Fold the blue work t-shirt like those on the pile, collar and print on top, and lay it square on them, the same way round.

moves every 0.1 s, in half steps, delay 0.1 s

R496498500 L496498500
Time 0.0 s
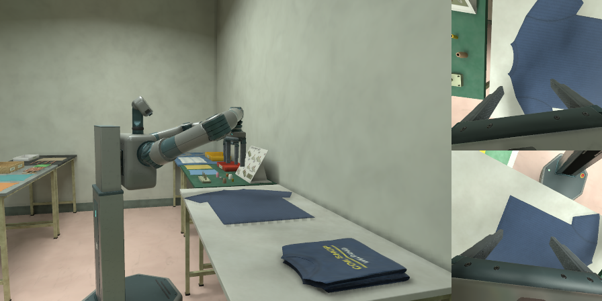C506 R513561654500600500448500585128e491509573 L509576769500600500552500415128e430521800

B500500495
B500500481
R498498500 B500500463
B500500447
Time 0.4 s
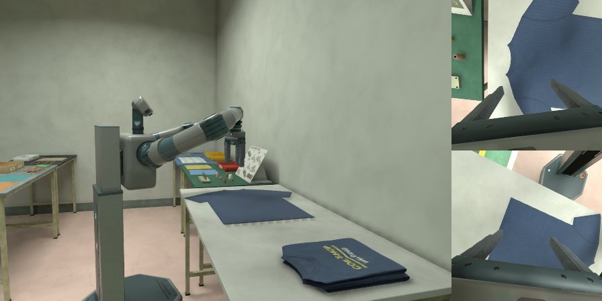C506 R512561649500600500451500587128e488509571 L512576764500600500549500413128e432521799

B500500438
B500500436
B500500441
B500500452
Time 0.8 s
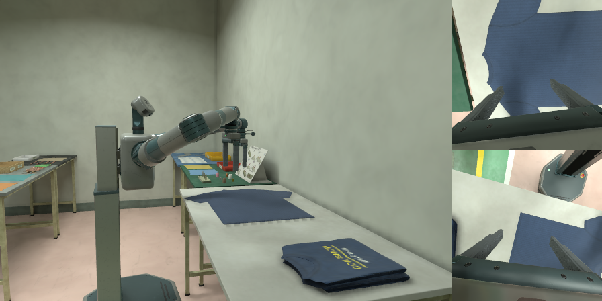C506 R505561620500600500469500595128e464509547 L526576733500600500531500405128e457521782

L498498506 B500500467
hold
hold
hold
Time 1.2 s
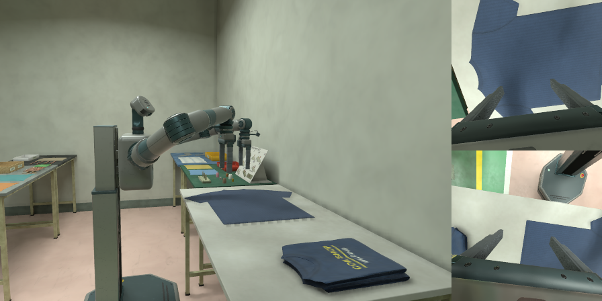C506 R501561613500600500474500597128e456509542 L529576724500600500526500403128e463521776

hold
hold
hold
hold
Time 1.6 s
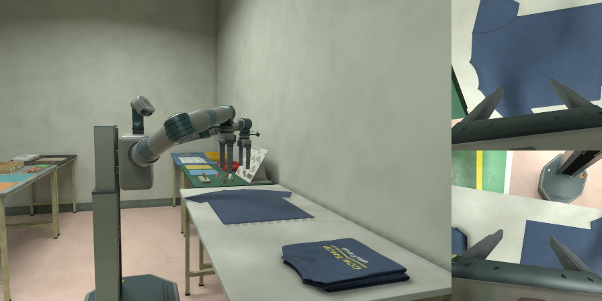C506 R501561613500600500474500597128e456509542 L529576724500600500526500403128e463521776

hold
R498500502500506500497 L480500503500498500496
R498504502500514500492 L462500502500494500492
R498508502500522500500 L442502503500492500500
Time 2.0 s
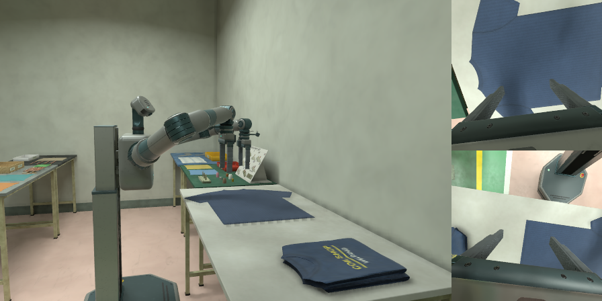C506 R501561613500600500475500597120e456509542 L528576725500600500526500404120e462521777

R498510504500526500495 L432502502500490500494
R500514504500530500500 L424504504500490500500
R500518504500532500494 L420508504500488500494
R502522504500536500500 L414512503498488500500e473500551
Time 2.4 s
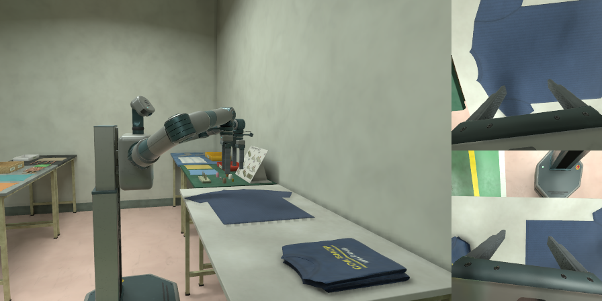C506 R501564613499600500490500599109e457509542 L518577725500600500531500405108e459521784

R500526504500538500494 L410516503498486502493
R500530504500540498500e504500504 L408520503498486502500
R500534504500540498493 L406524503500484502493
R502540504498542500500 L404528503500484502500
